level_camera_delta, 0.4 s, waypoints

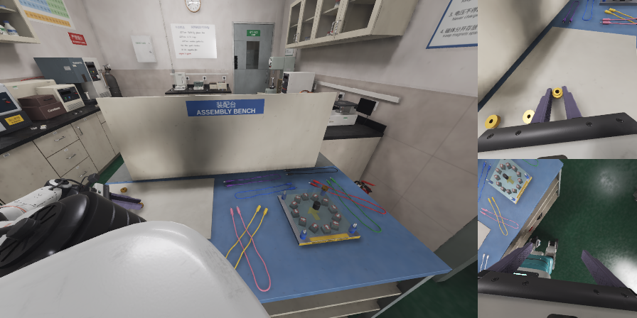R 311 50 -65, 0 100 0, 59 0 -81, 128. L -452 548 496, 58 70 41, 58 0 -81, 26. Base. Head 54 32. Camera 575, 0 53 85, 100 0 0

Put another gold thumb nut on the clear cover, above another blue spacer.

L501485501494500508474 B500500500
